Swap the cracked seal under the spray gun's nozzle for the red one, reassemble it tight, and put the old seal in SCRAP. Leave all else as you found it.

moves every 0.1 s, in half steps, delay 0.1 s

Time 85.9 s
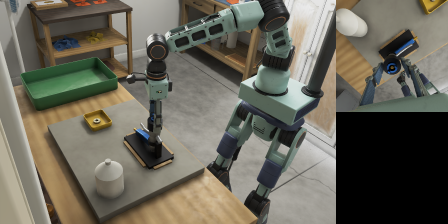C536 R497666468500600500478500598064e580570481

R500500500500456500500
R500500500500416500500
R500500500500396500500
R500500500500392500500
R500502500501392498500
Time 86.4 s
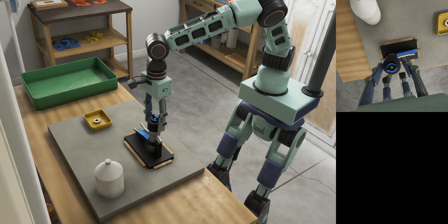C536 R497666468500600500424500565064e578567486

R500500500501394498500
R500500500500394500500
R500500500498394499500
R500500500500394500500
R500500500500394500500
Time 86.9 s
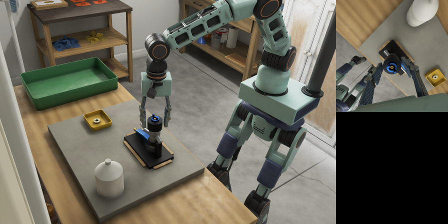C536 R497666468500600500405500469064e575564494

R500500500501394498500
R500500500501394498500
R500500500500394500500
R502500501500394500500
R500500500500392500500
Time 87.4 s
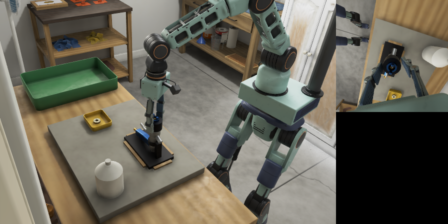C536 R497666468500600500476500403064e572562500

R498500499501394498500
R500500500501396498500
R500500500498394499500
R500500500498392499500
R500500500501394498500
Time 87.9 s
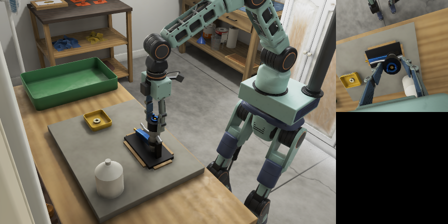C536 R497666468500600500570500429064e568561507

R500502500501394498500
R500502500500394500500
R500500500500394500500
R500500500500394500500
R500500500500394500500
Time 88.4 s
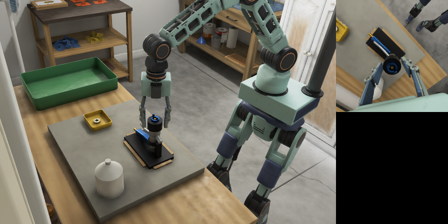C536 R497666468500600500597500523064e565562513

R500500500500394500500
R500500500501394498500
R500500500501394498500
R500500500500394500500
R502502501500394500500
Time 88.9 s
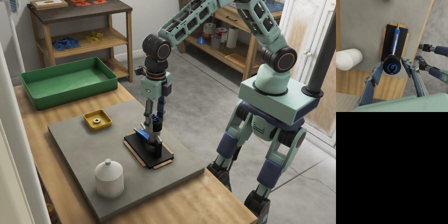C536 R497666468500600500532500595064e561563519

R500502500501394498500
R500500500501400498479
R500500500498438499500e495502509
hold
R501502498500498500500
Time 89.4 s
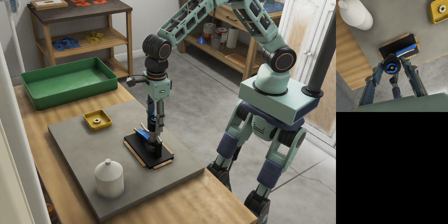C536 R497666468500600500455500589053e559564522

R500502500500508500500
R500502500500546500500
R500502500500586500500
R500502500500604500500
R500502500500608500500
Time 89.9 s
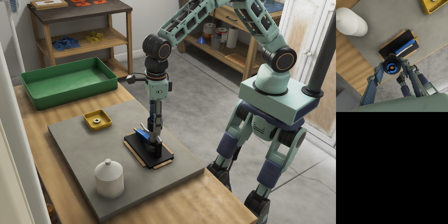C536 R497666468500600500497500600053e561563519

R499502502502608501500
R499502502501606503500
R499502502501608503500
R499502502500606500500
R499502502500606500500
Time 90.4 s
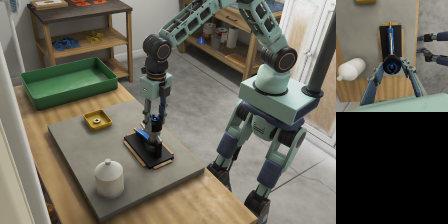C536 R497666468500600500584500554053e565562513

R499502502502606501500
R499502502502608501500
R501502503501606503500
R501502503501606503500
R501500503502606501500
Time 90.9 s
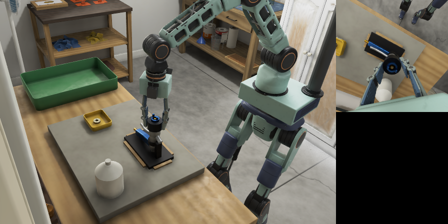C536 R497667468500600499590500457053e568562507

R501500503502606501500
R501500503502606501500
R502500501502606501500
R502500501502606501500
R502500501502608501500
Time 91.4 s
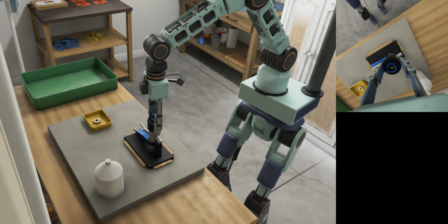C536 R497667468500600499511499401053e571562501

R502500501502606501500
R502500501502606501500
R502500501500608500500
R500500500500608500500
R500500500500606500500
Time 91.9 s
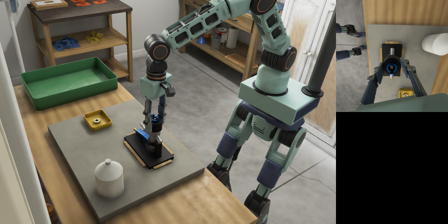C536 R497667468500600499420500440053e574564494

R500500500500604500500
R500500500500606500500
R500500500500606500500
R500500500500608500500
R500500500500608500500
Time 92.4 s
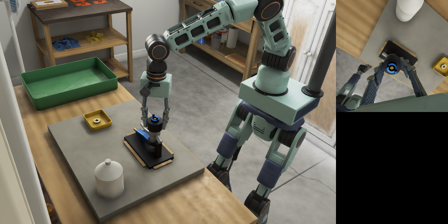C536 R497667468500600499406500535053e577566487

R500500500501608498500
R500500500501606498500
R500500500500598500500e510520468
R500500500500562500500
hold
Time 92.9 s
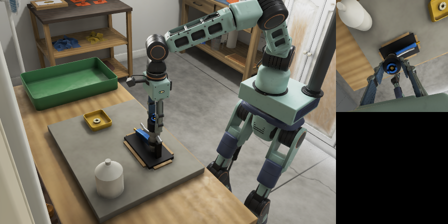C536 R497667468500600500474500597053e580571480

hold
R500500500500500500500
hold
R500500500500500500511
R500498500
hold
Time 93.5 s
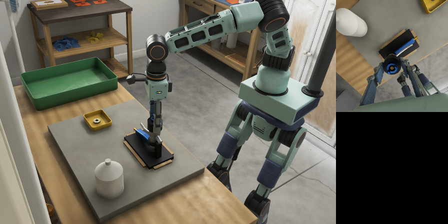C536 R497667468500600500478500598061e580571480

R499498502
R500498500500492500500
R500500500500456500500
R500500500500418500500
R500500500500402500500
